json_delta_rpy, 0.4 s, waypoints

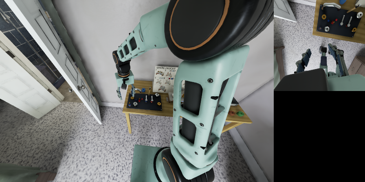R 384 252 251, -1 0 -100, 43 -90 0, 74. Base. Camera -2 143 739, 66 7 -75, 10 -99 0

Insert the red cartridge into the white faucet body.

{"arm": {"position": {"x": 67.5, "y": -39.9, "z": -68.9}, "rotation": {"roll": 0.4, "pitch": -0.7, "yaw": 28.7}, "grip": 0.22}}
